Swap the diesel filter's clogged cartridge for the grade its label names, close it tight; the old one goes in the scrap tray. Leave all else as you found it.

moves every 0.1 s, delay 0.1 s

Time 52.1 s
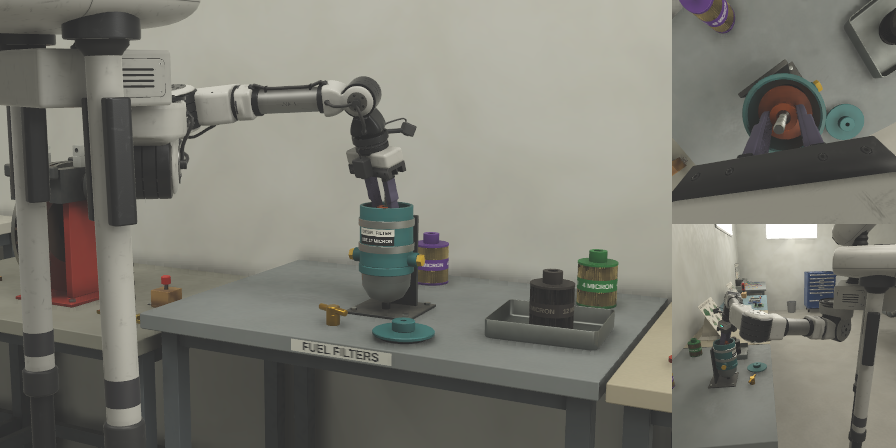C508 R522563706523595520565501424035e420514709

hold
R500499500
hold
hold
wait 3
R500489500e500491498
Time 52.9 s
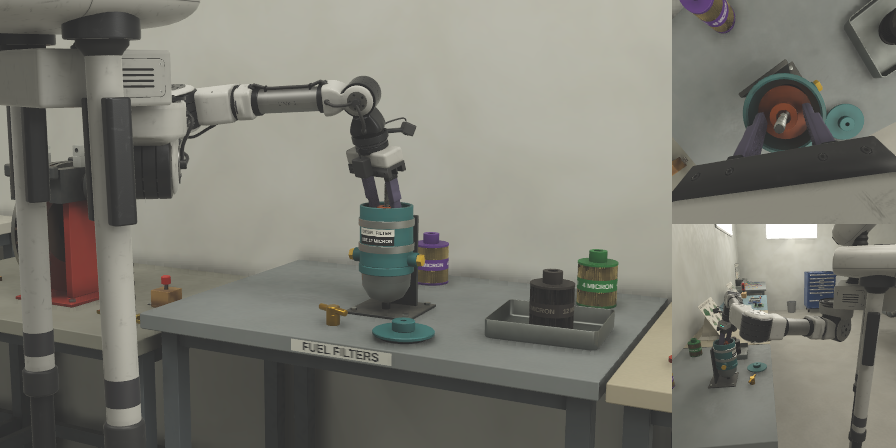C508 R522562706522595520565501424051e420514709

R500477500500500500515
R500467500
R501466499
R501467494e504482495
R502472486500501500500e505482495
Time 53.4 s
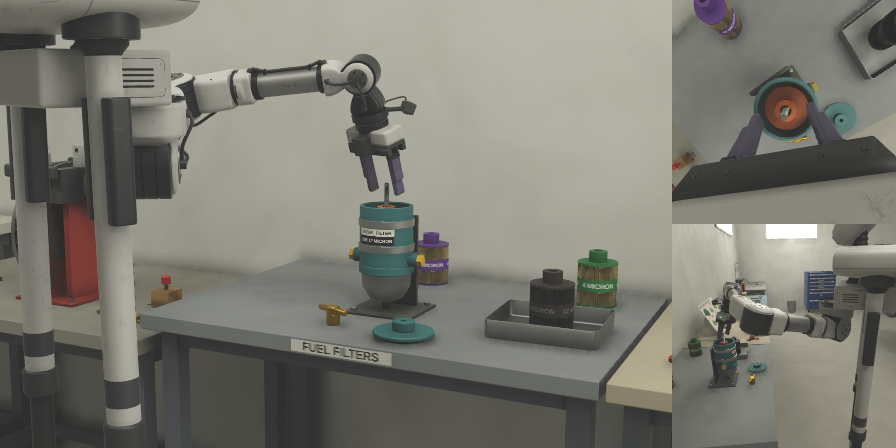C508 R522550705523595521565501424066e420508708

R504483473e508487496
R506495462500502500500e512492497
R507506455500502500500e515495498
R506514452500502499500e517499499
R506522453500503499500e518501499
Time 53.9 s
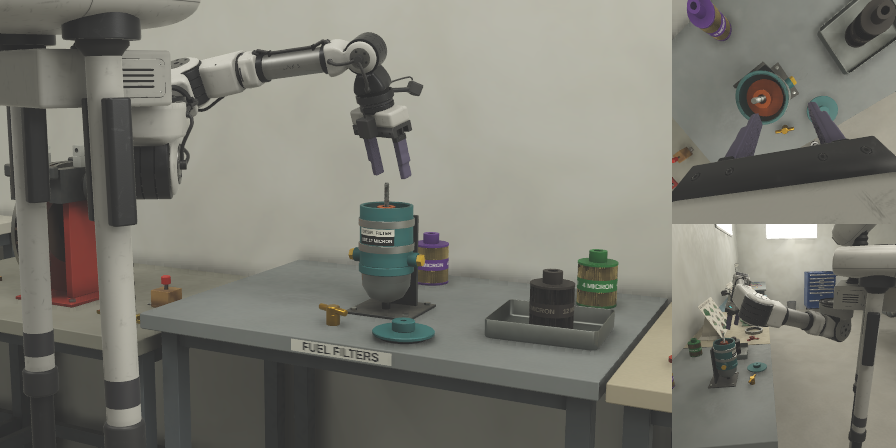C508 R525544688523595520563501422066e427502706

R506528458500503499500
R505533465500503499500
R504537470500503499500
R503543475e517514502
R502548480500503500500e516516502
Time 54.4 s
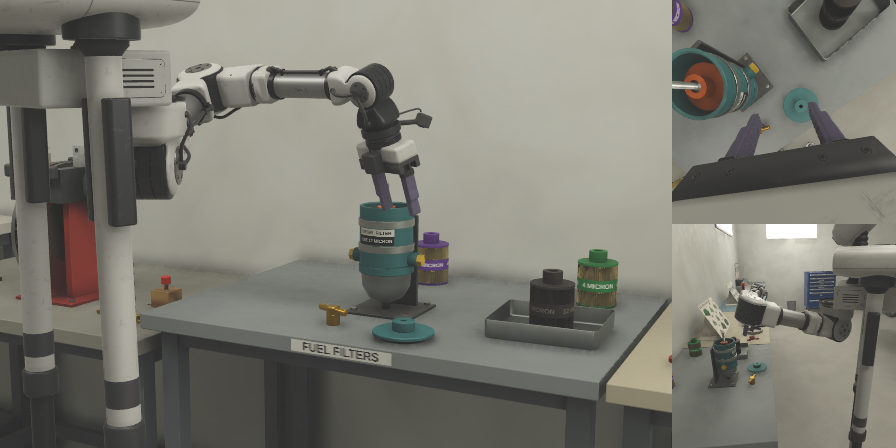C508 R527559670526595520560500420066e435506706

R501552485500503499500e513521503
R501553489500503499500e511525504
R500551493e510525503
R500547496500502500500e509525502
R500536498e505520502
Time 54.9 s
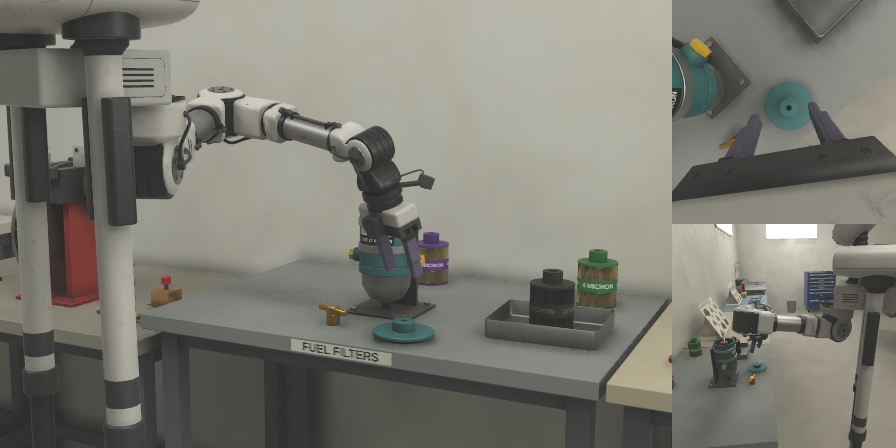C508 R528586662527594519556500417066e443516707

R500524499e502513502
R500512500
hold
hold
hold
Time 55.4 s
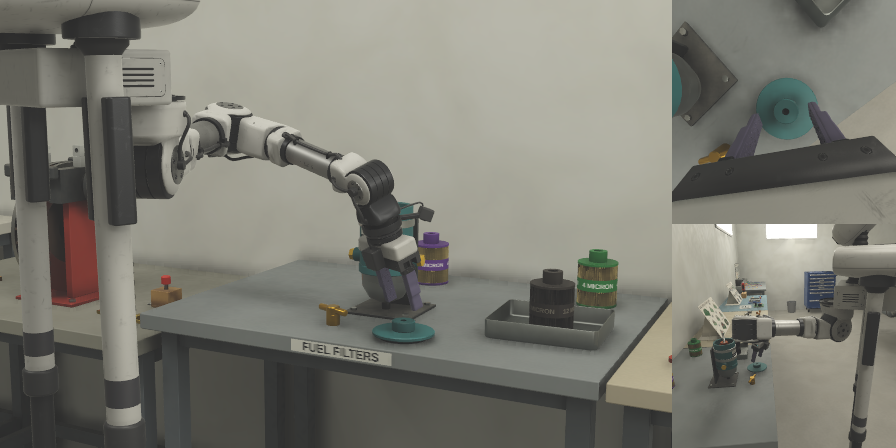C508 R528597662528594519555500417066e444523708

R500506500500500499494
R500514500
R500519500
R500519499
R500515499
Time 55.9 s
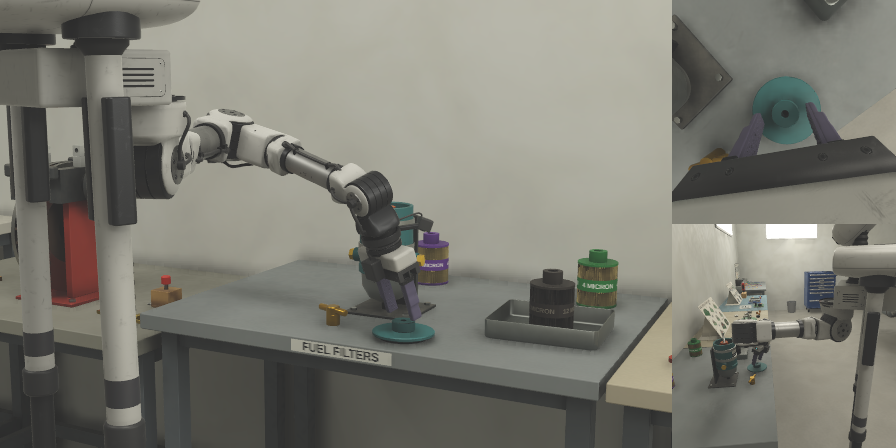C508 R528603662528594519555500417060e445526708

R500510500e503502499
R500506500e501500500
hold
hold
R500499500500500500460
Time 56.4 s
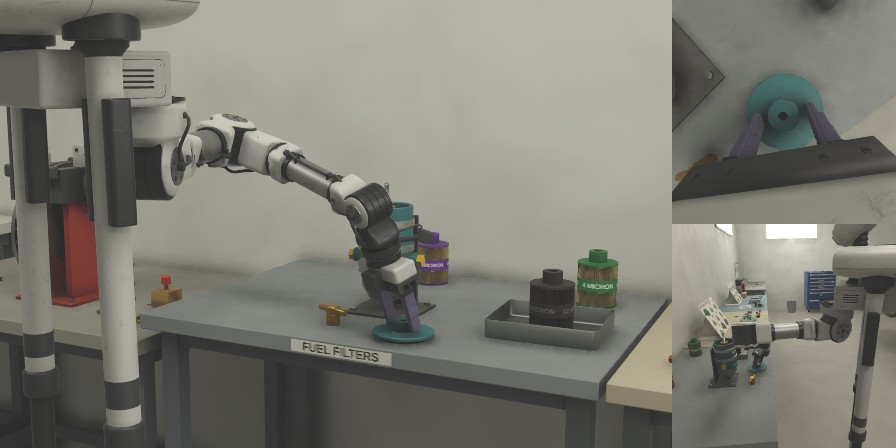C508 R528607662528594519555500417060e446529708

R500500500500500500460
R500500500500500500460
hold
R500500500500500500460
R500500500500500500460
R500500500500500500490
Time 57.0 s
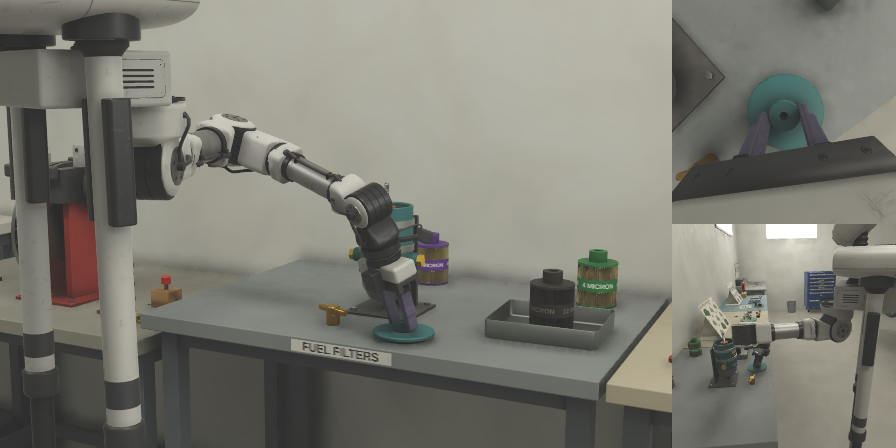C508 R528607662528594519555500417042e445529708

R500500500500500500490
R500500500500500500490
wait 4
R500489501
R500476501
R500461501e495476499
R500452500501499500500e496471498
R500447500501498500500e494471498
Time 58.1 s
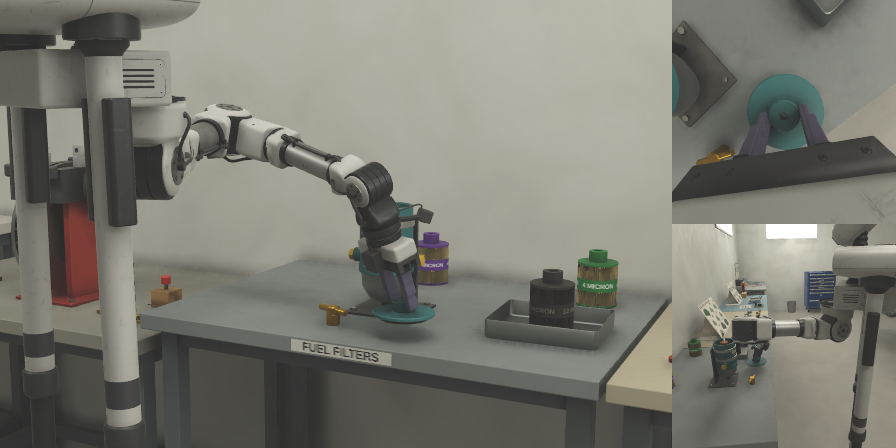C508 R528595662528594519555500417042e444524708

R500447500500498500500e493473497
R501447502500498500500e493473496
R501446503500498500500e493474495
R500446505500498500500e491475495
R499447508500498500500e490477495
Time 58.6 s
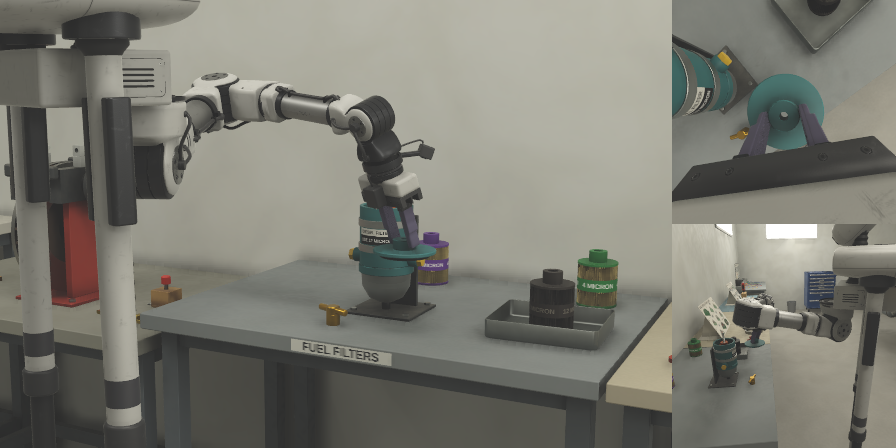C508 R528567662527594520558500419042e441509706

R498449514500497500500e489480495
R498453519500497500500e490492499
R498459523500498500500e492505503
R497466528500498500500
R495474534501498500500
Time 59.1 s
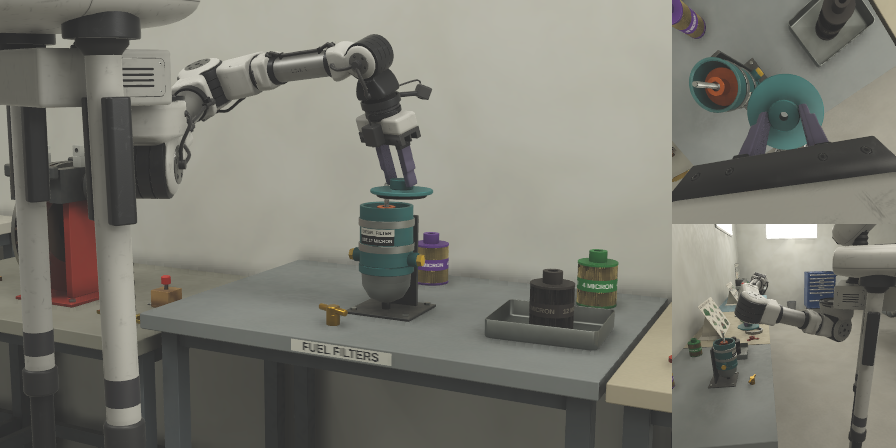C508 R527543671526594520561500421042e435503705

R494480539501498500500
R494487545500498500500
R494493550500498500500e480505503
R493499549e481506503
R493503543501499500500e485508503
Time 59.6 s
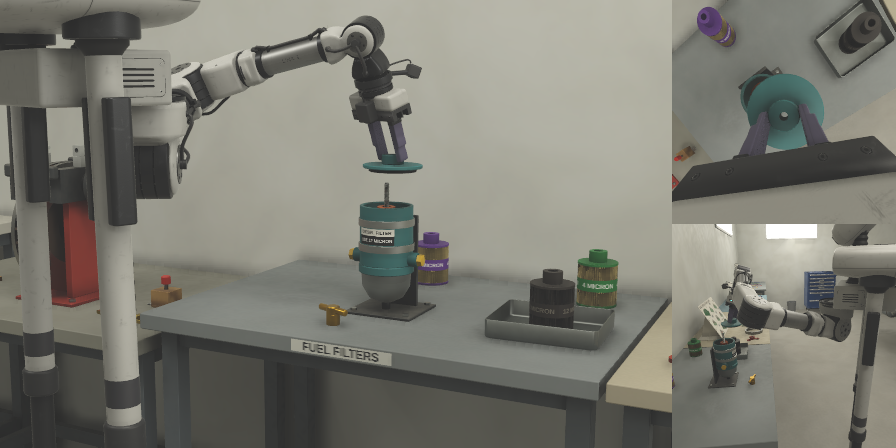C508 R523535697525594521564500423042e424505707

R496508530e490510503
R498511517500499500500e494507502
R499507507
hold
hold
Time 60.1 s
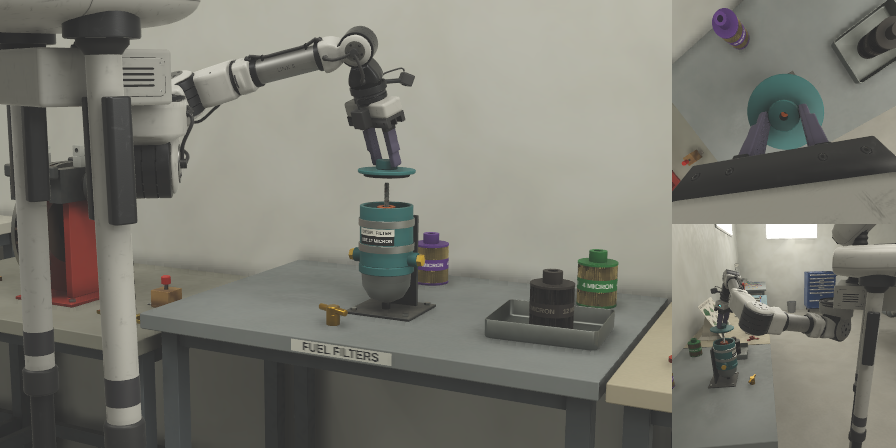C508 R522539706525594522565500424042e421508708

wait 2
R500502499
R501506499
R501511500
R500515500
R500518500
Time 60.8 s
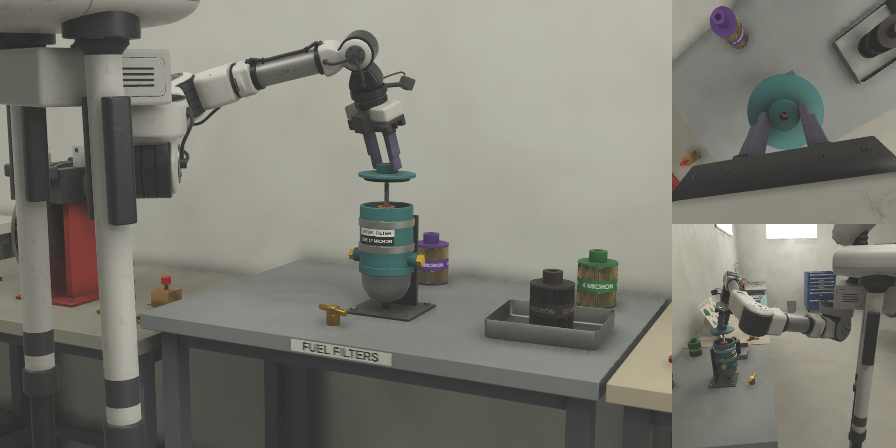C508 R522542706525594522565500424042e421511708

R500520499
R500519499
R499518499e497507501
R500515500e497505501
R500511500e498505501
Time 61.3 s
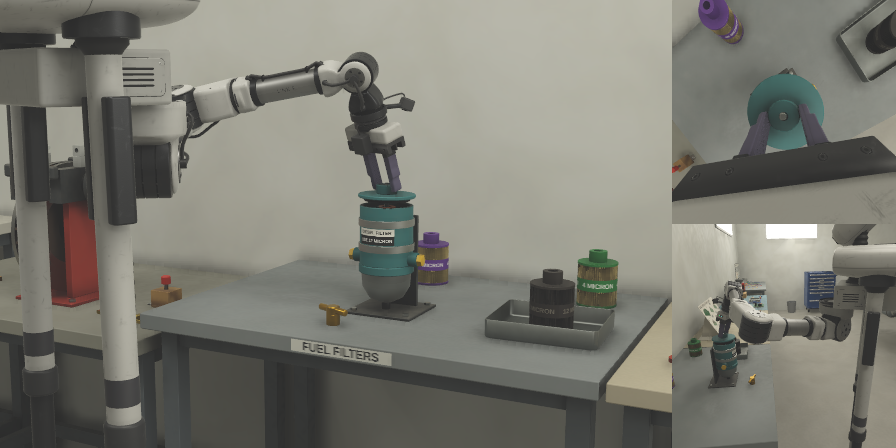C508 R522553705525594522565500424042e420515709

R500506500e498504501
Re499501500
hold
hold
R500501499500500500517
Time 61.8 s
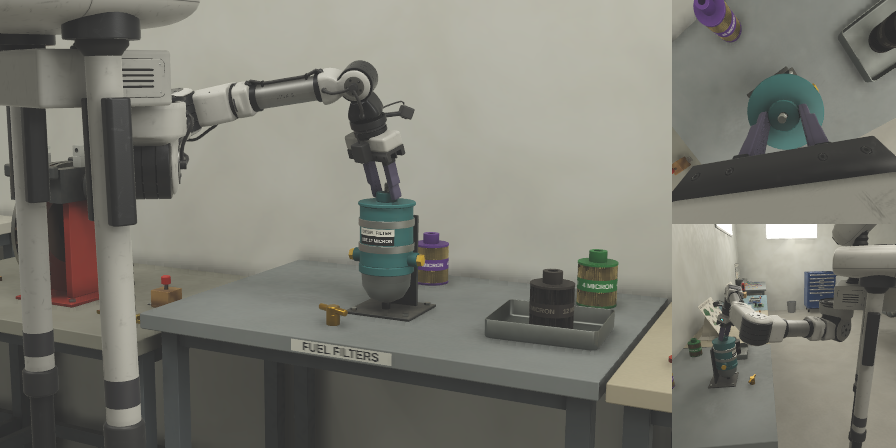C508 R522555706526594522565500424042e420516709

R500500500
hold
hold
hold
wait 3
R500488500
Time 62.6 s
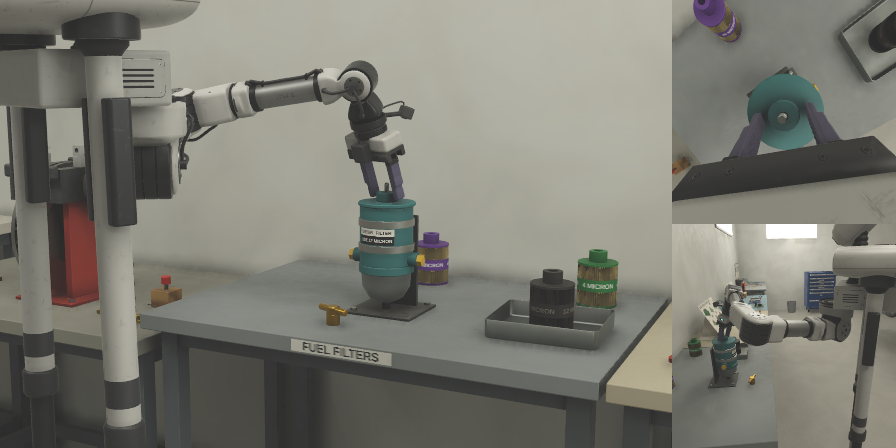C508 R522555706525594522565500424059e420516709

R500478499500500500538
R497475498
R493480495
R485493488e487493498
R476506481e479500499
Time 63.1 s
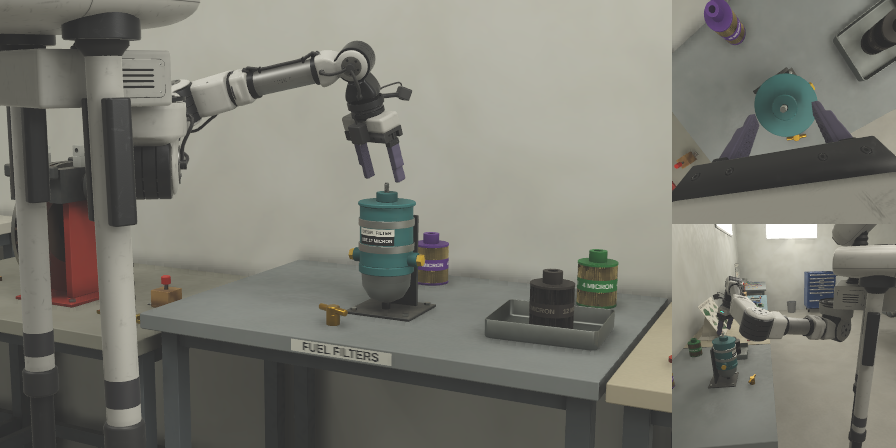C508 R519545703526594522565500424090e418512709

R469519475e473509500
R467527473e473512499
R469534475e474516499
R474539479e478518499
R479544483e481522500
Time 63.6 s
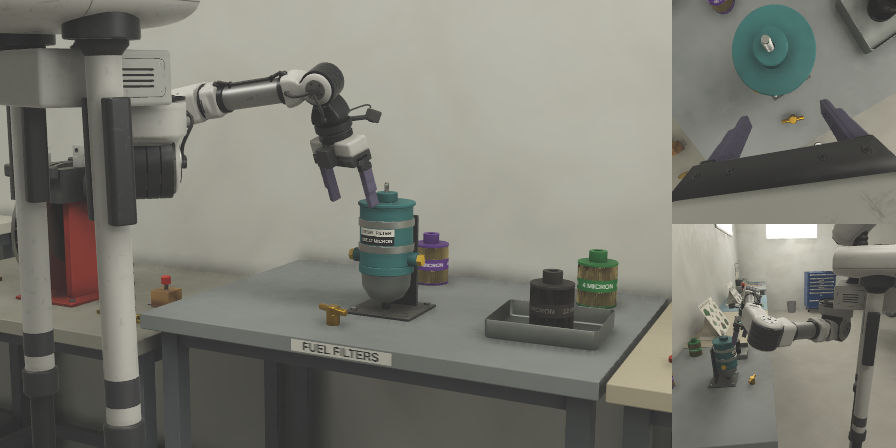C508 R505558691526594523565501424097e407516708

R483547486e485523500
R487550489499500501500e491525500
R491552492e494525500
R494551495e496525500
R496546497
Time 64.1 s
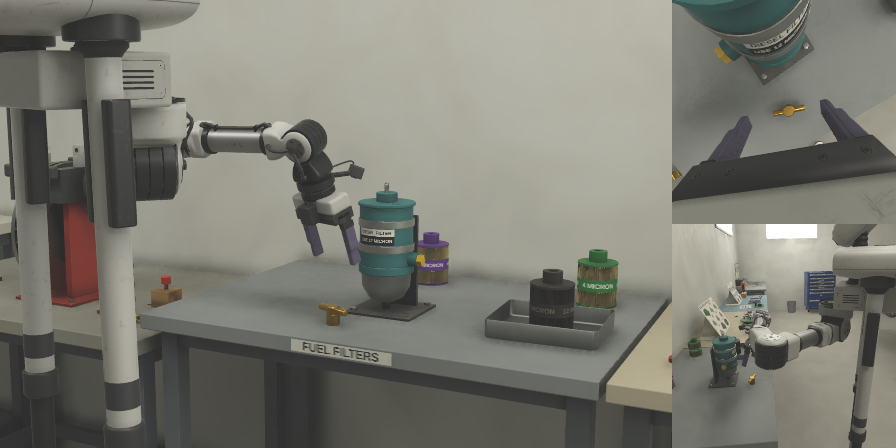C508 R498584686525594522565501424097e400529708

R498535497
R499524498
R500511500
R500503500
R500500500
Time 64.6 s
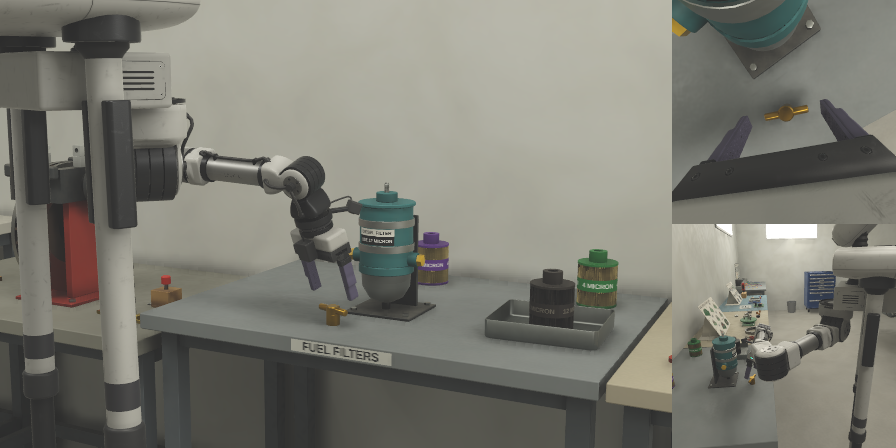C508 R497598685525594522565501424097e399538708

hold
R500501500500500500494
R500507500
R500514500
R500520500e501509499
R500521500e501509499
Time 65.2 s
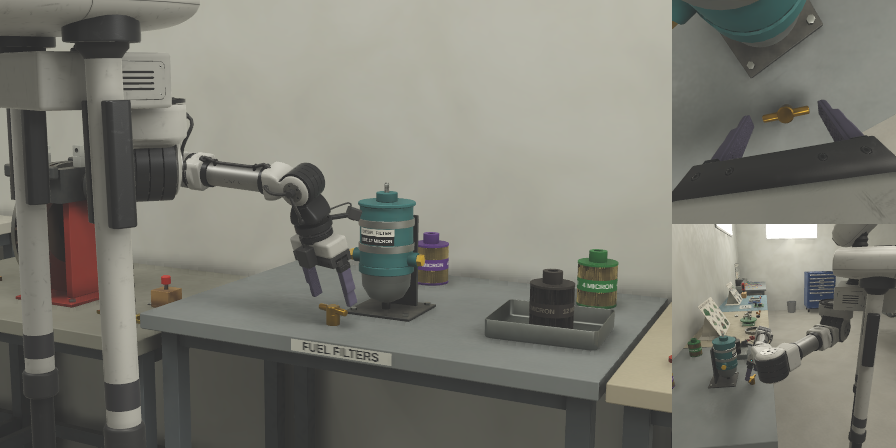C508 R497602685525594522565501424091e399540708

R500518499e499507500
R500512500
R500506500
hold
hold
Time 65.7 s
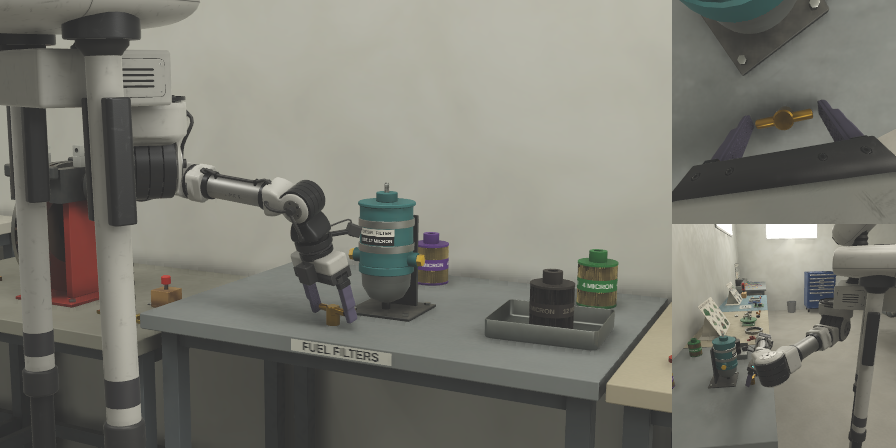C508 R497609685525594522565501424091e400543707

R500500500499500500460
R500500500499500500460
R500500500500500500460
hold
R500499500500500500460
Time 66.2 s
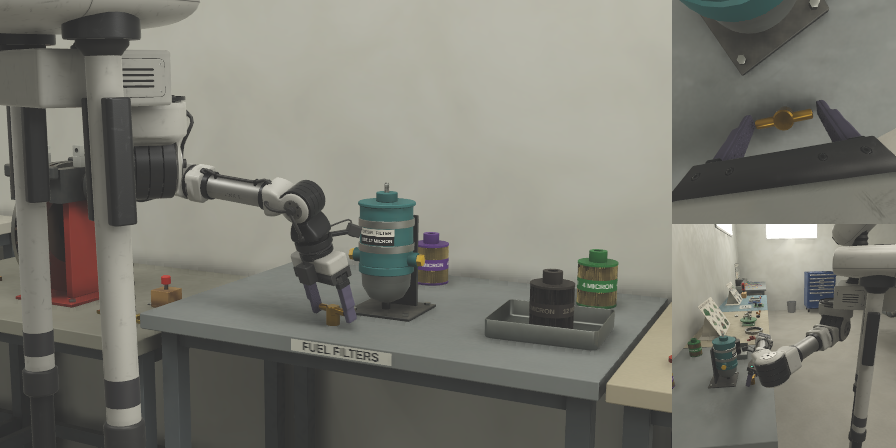C508 R497609685525595521565500424073e400543707

R500499500500500500460
R500500500500500500490
R500500500500500500490
R500499500500500500490
hold
hold
R500500500
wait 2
R500487500
R500473500500501500500
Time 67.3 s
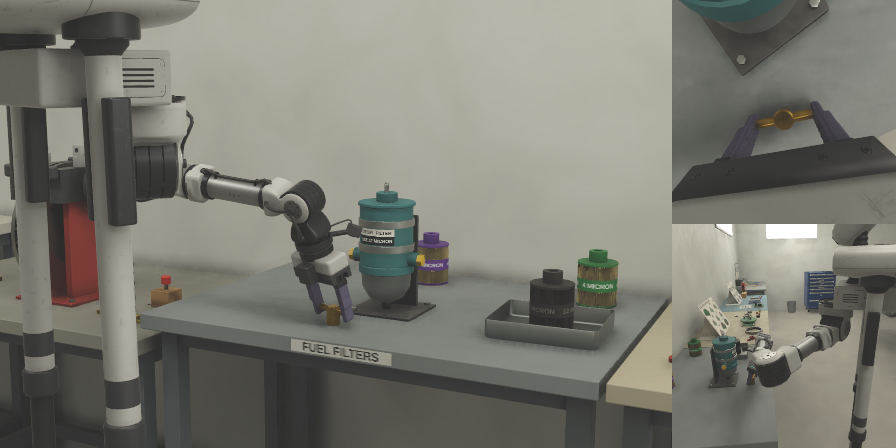C508 R497609685524595521565500424072e400543707

R500459501500504500500e496476501
R501450501500506500500e494470501
R502444501500507500500
R503444502500508500500
R505444504500509500500e499472498
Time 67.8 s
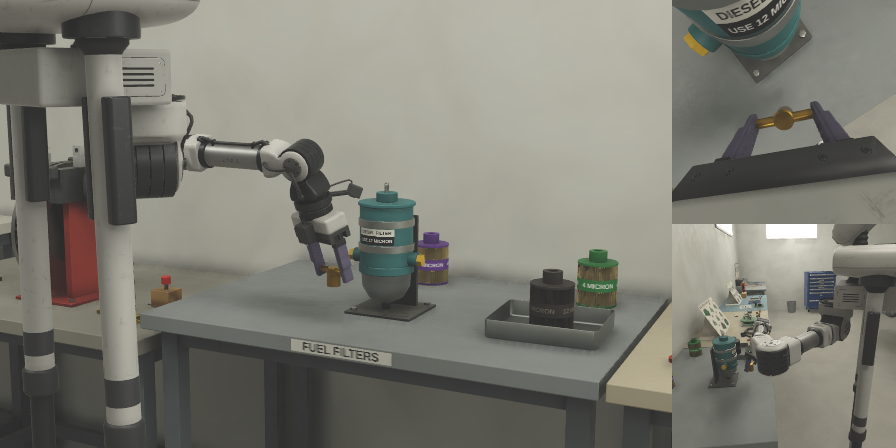C508 R497584685526595519558500419072e398529707

R508445506500510500500e502472498
R512446509500510500500
R515448512500510501500
R519454516500509501500
R522460519500509500500
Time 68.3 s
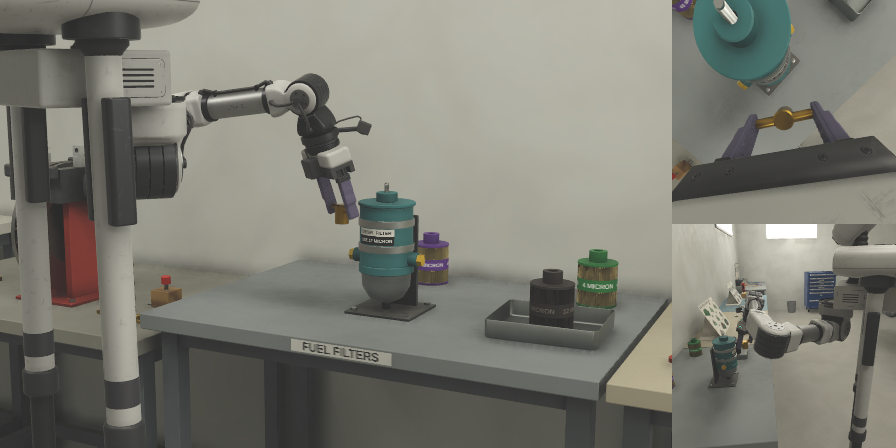C508 R502558688528595514544500410072e400519707

R527466523500508500500e523487502
R531470526500507500500e527487502
R532477527500506500500e529491502
R530483525500505500500e527493501
R522495519501504500500e519498501
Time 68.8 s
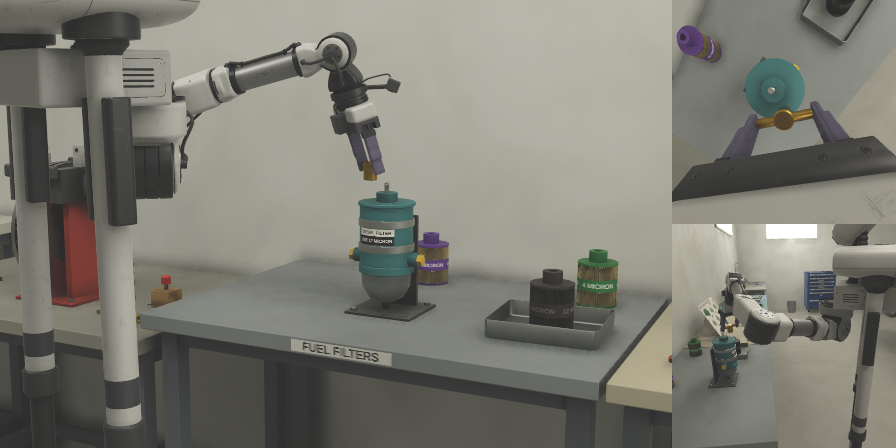C508 R516541700529595509531500405072e413512708

R513505511e510502501
R506506505
hold
hold
hold
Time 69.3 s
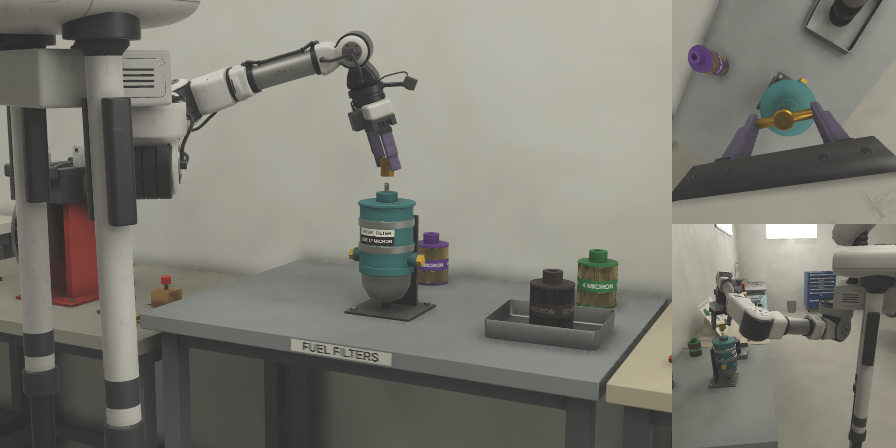C508 R523541706530595509527501404072e419512709

hold
R500502500
R500503499
R501504499499500501500
R501504499
R500503499500501501500
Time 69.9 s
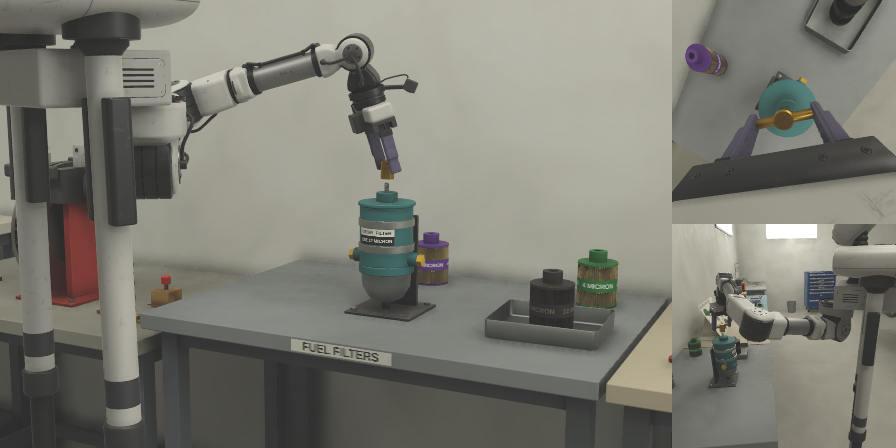C508 R523542706529595508528500404072e420513709

R500502500
R500504500
R500509500
R500511500
R500511499
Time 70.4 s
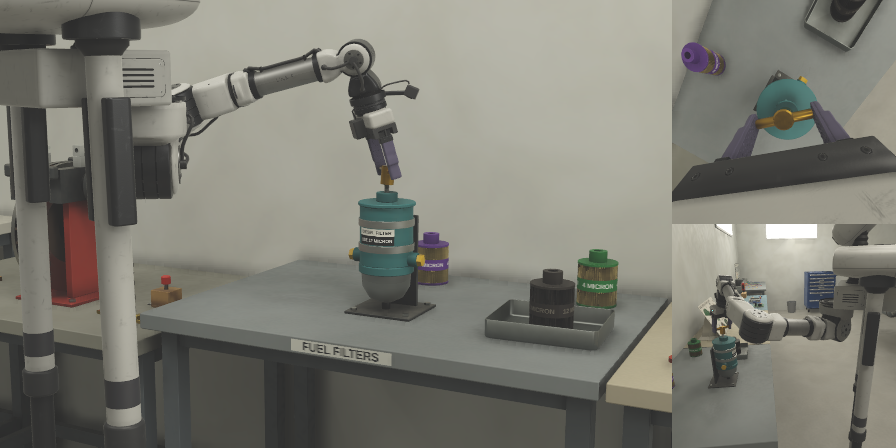C508 R523546706528595508527501404072e420515709

hold
hold
hold
R501500500
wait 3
R501501500500500500524
hold
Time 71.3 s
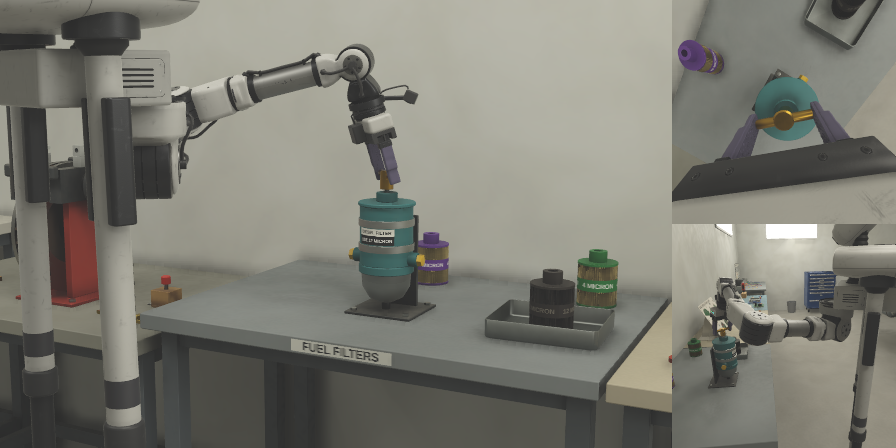C508 R523547706528596509527501404072e419516709

hold
hold
R500500500
hold
R496499500499500503500
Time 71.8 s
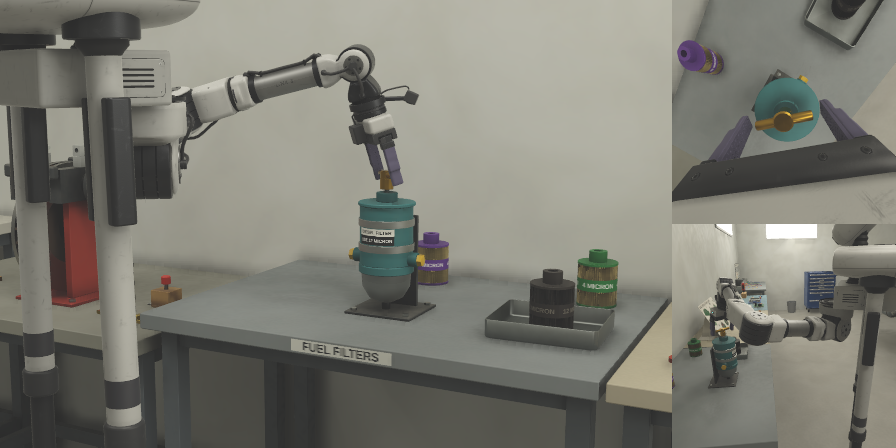C508 R523547706528596509527501404096e420516709

R488499499497500509500
R483499494495500515500
R487500487495500517500
R498500484496499515500
R512500489497498511500
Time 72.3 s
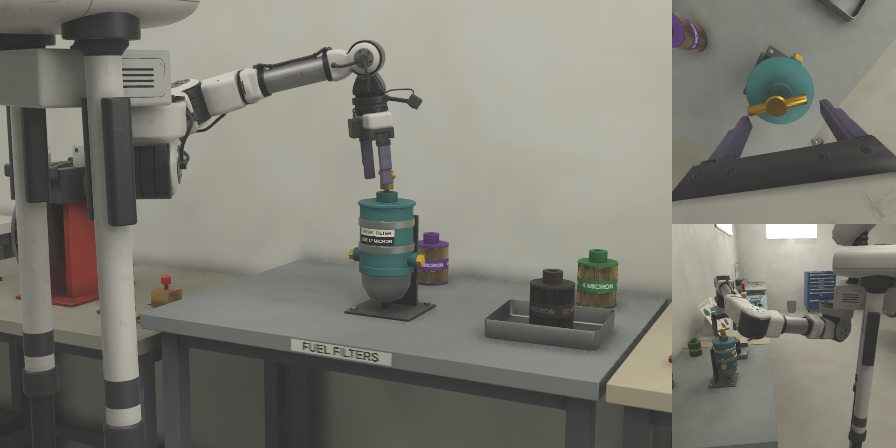C508 R518547701506600502527500404096e427511708

R523500496498496506500e534490494
R532500499499494502500
R534500495500493501500
R531501485501493500500
R522501476501493499500
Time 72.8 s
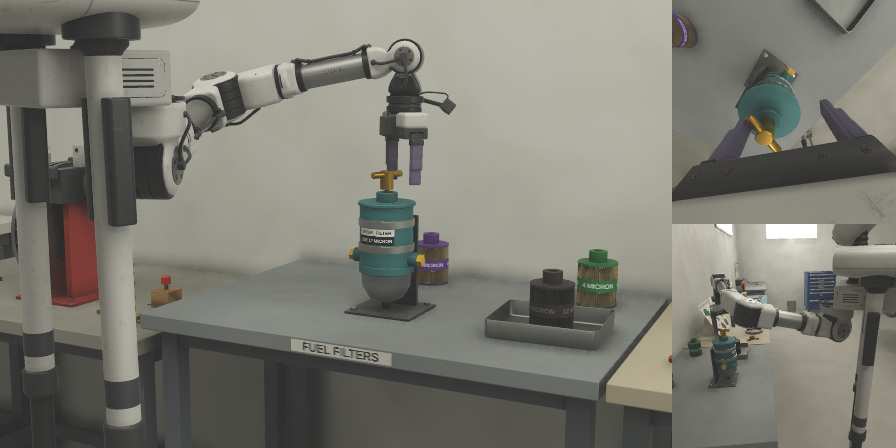C508 R531547699499600499536500407096e441509706

R509500471500493499500
R495500471500493500500e498494499
R483500478500493500500e485493502
R475499488500492500500
R472499502500492500500
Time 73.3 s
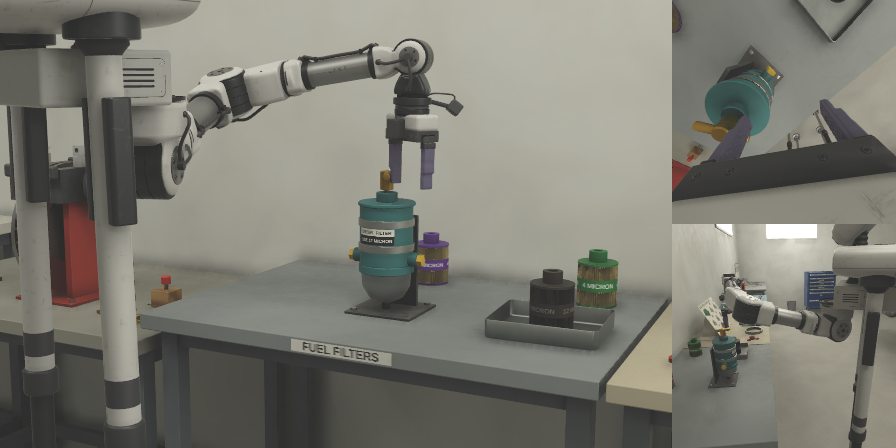C508 R529547686500600500549500413096e442506705

R474500514500492500500
R482501526499492500500
R494501532499492500500
R508501534500492500500e504499499
R519501529501493501500e517496496
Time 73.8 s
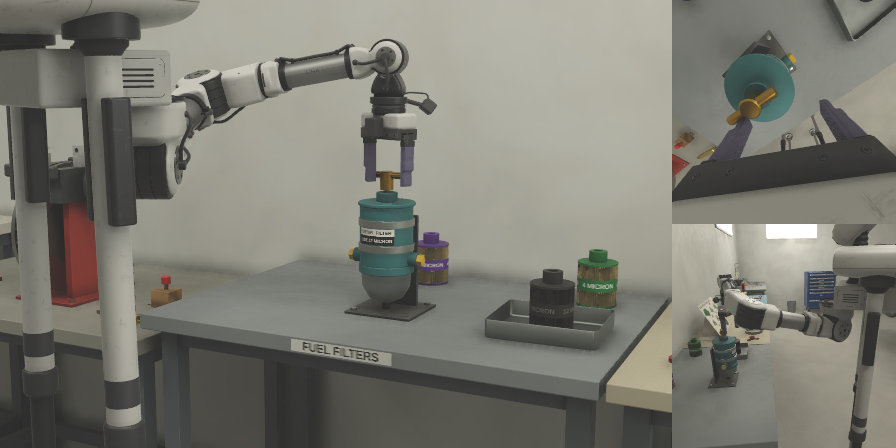C508 R523547698501600500561499421096e435507707

R529500519501493500500
R534500506500493500500
R533501492500493500500
R526501481501493500500
R514500473501493499500e513496495
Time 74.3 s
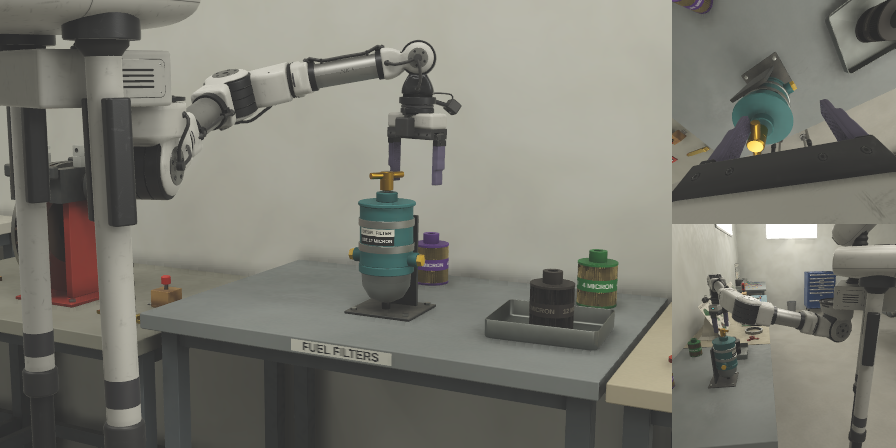C508 R538547700500600500571500430096e450507703

R501500471500493499500e501493498
R488499475500492499500
R478500483500492500500
R471500496500492500500
R471500509499492500500
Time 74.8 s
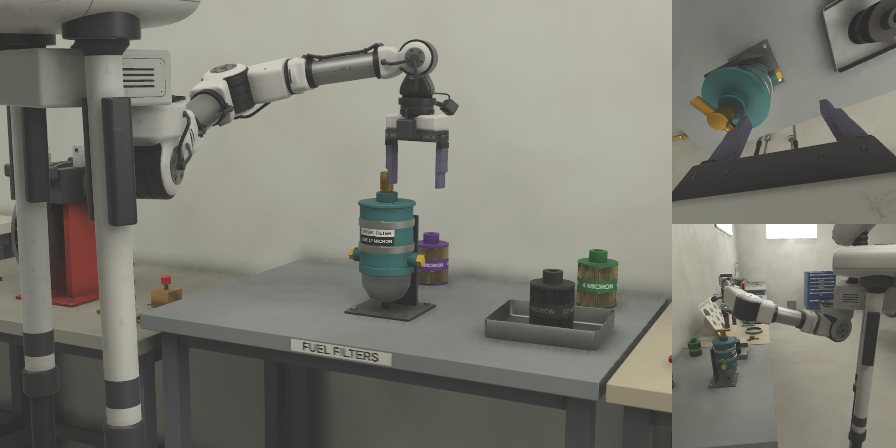C508 R532548690500600501580500440096e443505704

R477500522499492500500
R487500530500492501500e485498502
R500501534500492501500
R512501532500493500500
R524501525500493500500
